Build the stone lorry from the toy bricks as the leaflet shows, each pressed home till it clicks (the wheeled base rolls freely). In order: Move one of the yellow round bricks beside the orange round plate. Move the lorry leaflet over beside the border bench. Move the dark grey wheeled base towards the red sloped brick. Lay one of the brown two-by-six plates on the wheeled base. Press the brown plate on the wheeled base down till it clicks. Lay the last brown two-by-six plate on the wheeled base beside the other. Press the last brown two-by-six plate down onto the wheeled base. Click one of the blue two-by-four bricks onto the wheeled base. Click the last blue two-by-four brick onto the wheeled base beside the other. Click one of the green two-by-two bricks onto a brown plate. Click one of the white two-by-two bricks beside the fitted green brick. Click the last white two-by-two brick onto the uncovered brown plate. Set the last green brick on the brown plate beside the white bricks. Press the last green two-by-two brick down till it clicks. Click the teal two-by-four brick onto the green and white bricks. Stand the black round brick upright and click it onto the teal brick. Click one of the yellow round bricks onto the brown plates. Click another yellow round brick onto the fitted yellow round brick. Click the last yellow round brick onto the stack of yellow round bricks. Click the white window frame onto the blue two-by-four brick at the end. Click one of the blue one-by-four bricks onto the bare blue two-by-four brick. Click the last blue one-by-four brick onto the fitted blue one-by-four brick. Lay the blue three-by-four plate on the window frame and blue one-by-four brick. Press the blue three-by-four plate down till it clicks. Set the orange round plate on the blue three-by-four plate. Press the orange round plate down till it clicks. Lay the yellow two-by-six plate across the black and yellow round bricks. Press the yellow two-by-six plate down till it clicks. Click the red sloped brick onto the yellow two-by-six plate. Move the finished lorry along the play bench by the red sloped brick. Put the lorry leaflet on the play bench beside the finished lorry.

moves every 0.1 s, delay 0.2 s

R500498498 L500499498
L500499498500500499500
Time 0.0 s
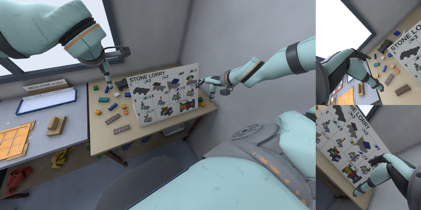C553 R559590337500600500454500589080t513490603i518589604m503590605e594490276 L456563327500600500546500411080t513510603i518411604m503410605e405511264 E472549

L503501498499500497500
L509505498498499492500e501504503
R499499499 L517509497496499486500e498508503
L525512496494498480500e499513506
L532513496492496474500e496516505
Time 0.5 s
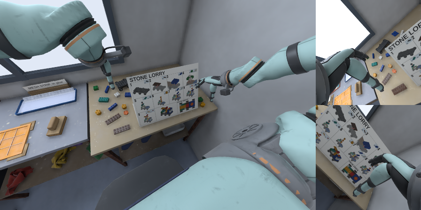C553 R559590337500600500454500589080t513490603i518589604m503590605e594490276 L458564327504600498546497411080t513510603i518411604m503410605e405512264 E472549

L538510495490494468500e495521506
L544505494488490462500e494523505
L548498495485486456500e495525506
L549488498481483450500e495530506
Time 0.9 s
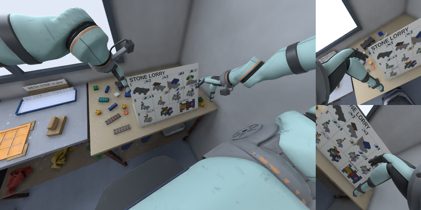C553 R559590337500600500454500589080t513490603i518589604m503590605e594490276 L474570325543590488544467416080t513510603i518411604m503410605e404519267 E472549

L544476505476479446500e496533506
L536466514471474443500e495536504
L522459526466470440500e496540503
L503456539462467437500e498541502
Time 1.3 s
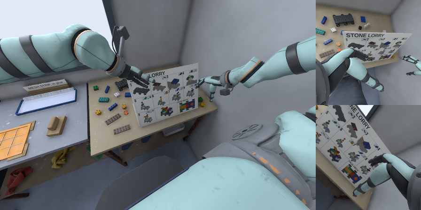C553 R559590337500600500454500589080t513490603i518589604m503590605e594490276 L494566325589544486526426438080t513510603i518411604m503410605e403531270 E472549

L481456551458465435500e499540500
L459459562455464432500e502538500
L439463568453464429500
L423474567453466426500
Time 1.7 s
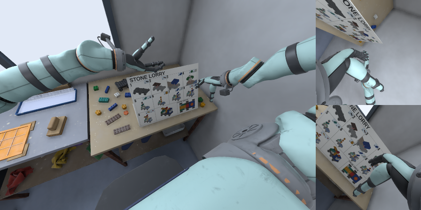C553 R559590337500600500454500589080t513490603i518589604m503590605e594490277 L499543344579453540453412490080t513510603i518411604m503410605e402547271 E472549

L414494559453469423500
L414519547454471423500
L422541533456473426500
L437556520458474430500
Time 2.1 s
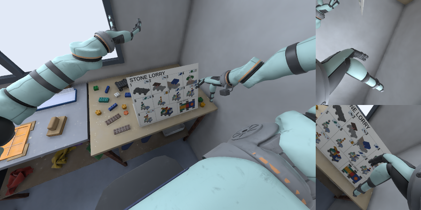C553 R559590337500600500454500589080t513490603i518589604m503590605e594490277 L465533375488469594401498487080t513510603i518411604m503410605e405558272 E472549

L455561510460476437500
L476555506463482450500
L497541506469490467500e529493514
L512528504476498480500e533490516
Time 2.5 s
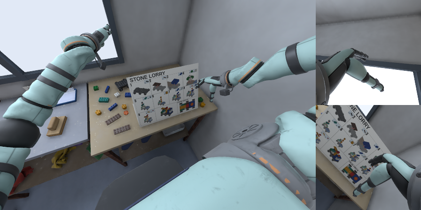C553 R559590337500600500454500589080t513490603i518589604m503590605e594490276 L437559386468560574452557434080t513510603i518411604m503410605e412567273 E472549

L521522501481503487500e530489513
L525519497485505490500e526489510
L525517494487506491500e522490507
L522514493490505493500e518492507
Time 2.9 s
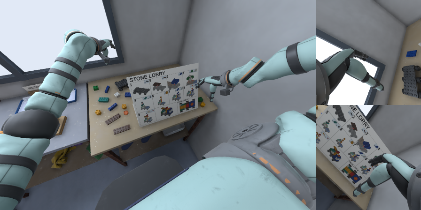C553 R559590337500600500454500589080t513490603i518589604m503590605e594490276 L441575387493591542475539411080t513510603i518411604m503410605e425564278 E472549

L517511494493504495500
L510505496496503496500
L504501497
L500499497499500500500
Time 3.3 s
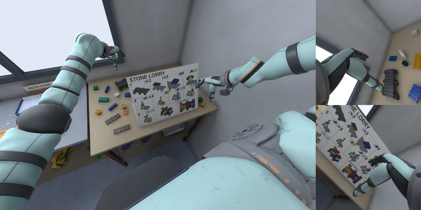C553 R559590337500600500454500589080t513490603i518589604m503590605e594490276 L451583385506596527471527408080t513510603i518411604m503410605e432561281 E472549

hold
hold
L500497498
hold
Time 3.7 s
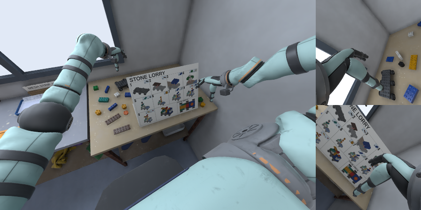C553 R559590337500600500454500589080t513490603i518589604m503590605e594490276 L452584384508597524471525408080t513510603i518411604m503410605e433560281 E472549

hold
hold
Li501500500m501500500
Li502500500
Lm502500500
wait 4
L496502494t500497501i500507501m500504500
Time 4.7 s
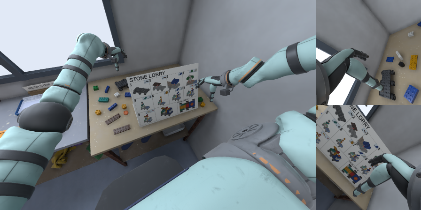C553 R559590337500600500454500589080t513490603i518589604m503590605e594490276 L452583384508597524471526408080t513510603i520411604m505410605e433560281 E472549

L492507490499499500500t500491501i500512501m500510500
L485515484498497500500t500489501i500514501m500512500
L479522477497497501500t500488500i500512500m500512500
L474526473496496501500t500489500i500511500m500512500e477532483
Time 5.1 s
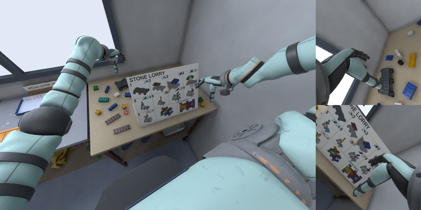C553 R559590337500600500454500589080t513490603i518589604m503590605e594490276 L450586382507597523472524407073t513505605i520420605m505417605e431563280 E472549

L471529471495495501500t500489500i500504500m500511500e469525480
L471531470494495501500t500494500i500504500m500505500e468521478
L472533470494496501500t500496500m500504500e475522477
L472533471495496500500m500501500e481523477
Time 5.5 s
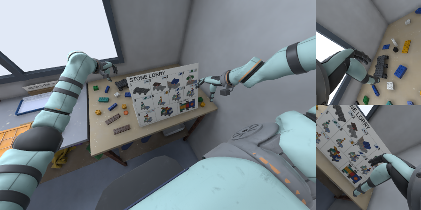C553 R559590337500600500454500589080t513490603i518589604m503590605e594490276 L438599370504598518478518404047t513491605i520431606m505431605e420577272 E472549

L473533472495495500500t500490499i500505499m500506499
L473534473495495501500t500499500i500501500m500501500
L473535473495496501500t500492499i500504499m500504499
L474536473495496500500t500503500i500498500m500498500
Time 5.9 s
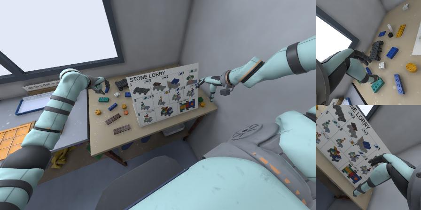C553 R559590337500600500454500589080t513490603i518589604m503590605e594490276 L426614358502599511485511402038t513486604i520435605m505435605e410588261 E472549

L475535474496496500500
L476532476496496501500
L479528479496497501500
L485520484497498500500
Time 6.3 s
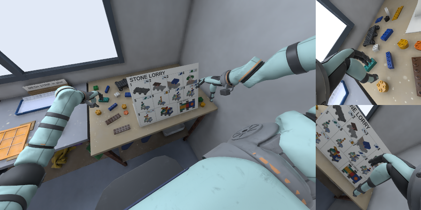C553 R559590337500600500454500589080t513490603i518589604m503590605e594490276 L415630347501600504491504401039t513486604i520434605m505434605e405596251 E472549

L491511490499498500500
L496504495
hold
hold
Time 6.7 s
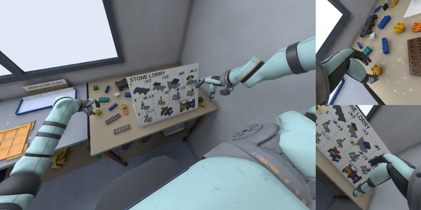C553 R559590337500600500454500589080t513490603i518589604m503590605e594490276 L409638341500600501494501400041t513487604i520434605m505434605e404599245 E472549

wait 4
L499497498
hold
hold
hold
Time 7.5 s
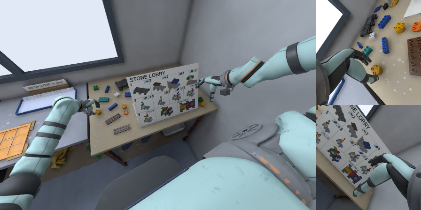C553 R559590337500600500454500589080t513490603i518589604m503590605e594490276 L409638341500600501494501400041t513487604i520434605m505434605e403599244 E472549

L500501500
L500505502499500500500
L499509502
L499513501
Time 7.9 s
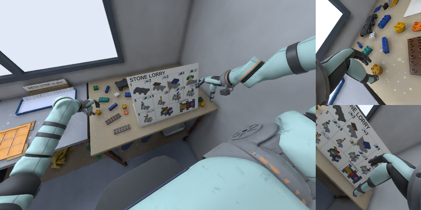C553 R559590337500600500454500589080t513490603i518589604m503590605e594490276 L409639341500600501494501400041t513487604i520434605m505434605e403599245 E472549

L500512500
L500507499
L500502499
hold
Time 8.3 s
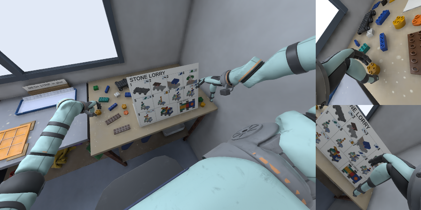C553 R559590337500600500454500589080t513490603i518589604m503590605e594490276 L409644342500600500494500400041t513488604i520434605m505434605e405600246 E472549

hold
Lt500497500i500502500m500502500
Lt500495500i500505500m500504500
Lt500495500m500504500
Lt500496500i500504500m500504500
Lt500496500i500504500m500504500
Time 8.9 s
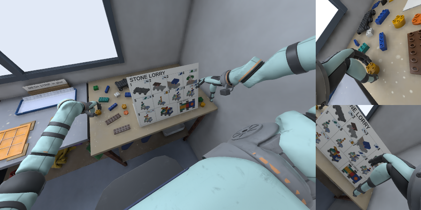C553 R559590337500600500454500589080t513490603i518589604m503590605e594490276 L409645342500600500494500400037t513486604i520436605m505435605e405600246 E472549

Li500504500m500504500
Lt500496500i500504500m500504500
Lt500501500i500499500m500504500
Lm500504500
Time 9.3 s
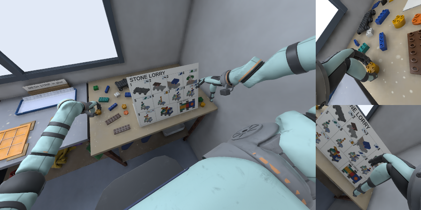C553 R559590337500600500454500589080t513490603i518589604m503590605e594490276 L409645342500600500494500400028t513482604i520440605m505441605e405600246 E472549

Lt500496500i500502500m500501500
Lt500490498i500505499m500501499
hold
Lt500493498i500503499
Li499504499m500503499
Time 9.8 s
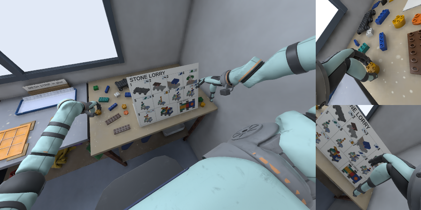C553 R559590337500600500454500589080t513490603i518589604m503590605e594490276 L409645342500600500494500400027t513481605i520441605m505442605e405600246 E472549

Lt501493499i499505499m500504499
Lt501492499
hold
hold
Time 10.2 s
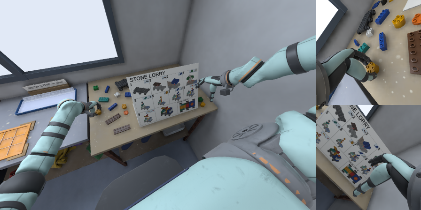C553 R559590337500600500454500589080t513490603i518589604m503590605e594490276 L409645342500600500494500400026t512480604i520441605m505442605e405600246 E472549

L499493498
L501487498500501500500
L512483496500504500500
L524483493500507500500
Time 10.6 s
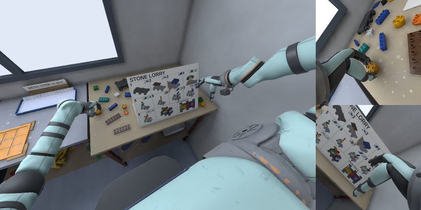C553 R559590337500600500454500589080t513490603i518589604m503590605e594490276 L408644342500600500494500400026t512480604i520441605m505442605e405600246 E472549

L536488490500511500500t502491498
L545493489500514500500t502489498i499506499m500504499
L548497488500516500500t502488497
L548500487500516499500m500505498
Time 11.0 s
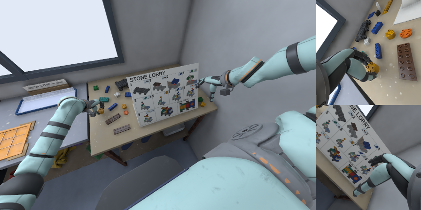C553 R559590337500600500454500589080t513490603i518589604m503590605e594490276 L416638340500600500486500401026t512480604i520441605m505442605e405601245 E472549

L548503487500515499500
L547505488500515499500
L543505488499514499500
L537505490499512500500
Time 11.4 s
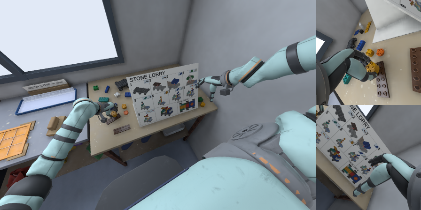C553 R559590337500600500454500589080t513490603i518589604m503590605e594490276 L437638335500600500464500407025t514479604i520441605m506442605e409604244 E472549

L523506494500508500500
L510507496
L502504498
L500501499
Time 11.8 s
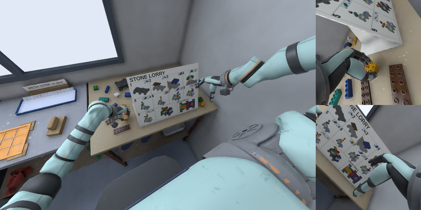C553 R559590337500600500454500589080t513490603i518589604m503590605e594490276 L455641331499600500446499416025t514480604i520441605m506443605e414606245 E472549

hold
Lt500489498i499507499
hold
hold
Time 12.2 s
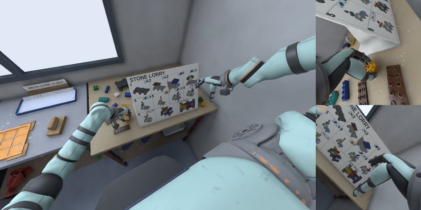C553 R559590337500600500454500589080t513490603i518589604m503590605e594490276 L456643331500600500445500416025t514480604i520441605m506443605e415607245 E472549

L499501499500500499500
L499503499
L500504499
L500504498
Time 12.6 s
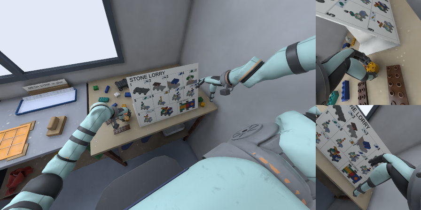C553 R559590337500600500454500589080t513490603i518589604m503590605e594490276 L456643331500600500445500416025t513480605i520441606m506443604e415607245 E472549

hold
L499501498499500500500
hold
hold
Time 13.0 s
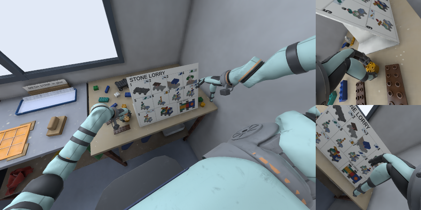C553 R559590337500600500454500589080t513490603i518589604m503590605e594490277 L456645331501600500445500416025t513480605i520441606m506443604e415607245 E472549

L499499499t501491498i500505499m500503499
L500498498t500497500i500502500m500501500
Lt500501500i500499500m500499500
Lt500501500m500499500
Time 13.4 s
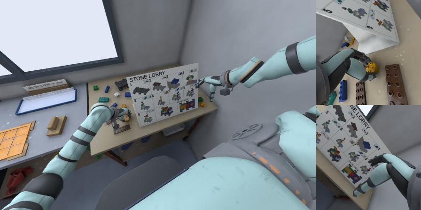C553 R559590337500600500454500589080t513490603i518589604m503590605e594490277 L456645331501600499445500416025t513480605i520441606m506443604e415607245 E472549

L499499499t500502500i500498500m500498500
Lt500502500i500497500m500498500
Lt500506500i500494500m500494500
hold
L500498499
Li500499500m500498501
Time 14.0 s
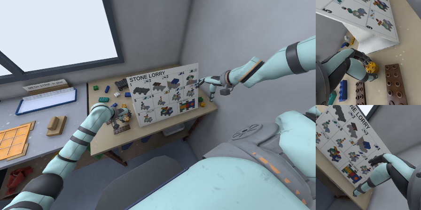C553 R559590337500600500454500589080t513490603i518589604m503590605e594490276 L456645331501600499445499416031t513483605i520438606m506440605e415607245 E472549

hold
L500497499
L500492499
L499487499
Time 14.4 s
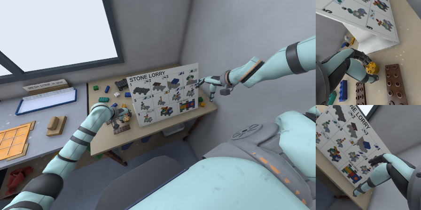C553 R559590337500600500454500589080t513490603i518589604m503590605e594490276 L456645331501600499445499416041t513488605i520434606m506434606e415607245 E472549

L499485499
L500486498
L500491498
L499496499
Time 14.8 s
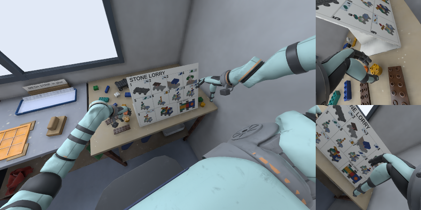C553 R559590337500600500454500589080t513490603i518589604m503590605e594490276 L456640331501600499445500416041t513488605i520434606m506434606e414606246 E472549

hold
hold
R495494500t500502501i500498501m500497500e500500500 L499492499
R489488502t500508501i500492501m500492500e500499498 L498486498
R483483504t500511501i500489501m500488500e501500498 L491480496
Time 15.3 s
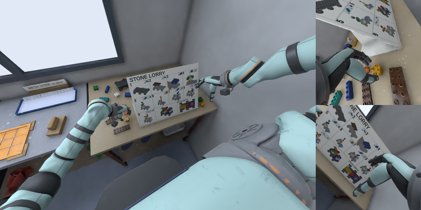C553 R559590337500600500454500589080t513490603i518589604m503590605e594490276 L456639331501600499445499416041t513488605i520434606m506434606e414605246 E472549

R478480505t500512500i500488500m500488500e500500499 L484476495
R473476506t500512500i500489500m500488500e499500501 L480473493
R466471508t500505500i500499500m500496500e505505506 L474467492
R460468510t500511500i500493500m500495500e513514515 L468461491
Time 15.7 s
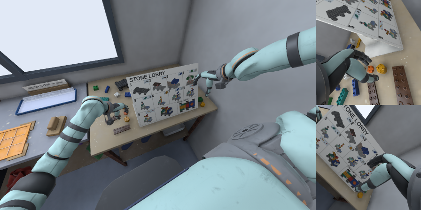C553 R552584339500600500454500589065t513500605i518577606m503578605e594489275 L452631330501600499445500416041t513488605i520434606m506434606e409603246 E472549

R458467511t500504500i500497500e514520525 L467459490
R458468511t500503500m500495500e508521533 L467460490500500500500
R460471510t500505500i500497500m500497500e496514532 L466459490
R465475509t500499500i500500499m500499500e486504525 L466459490
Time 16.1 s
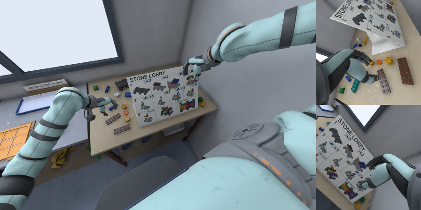C553 R535571344501600500454501589047t513511605i518570606m503571605e597494282 L440615326501600499445500416041t513488605i520434606m506434606e399596245 E472549

R474482505t500499500i500499500e486500517 L466460489
R484489502m500499500e491499510 L465460489
R493495500m500499500e495500505 L465460489500500500500
L465461489
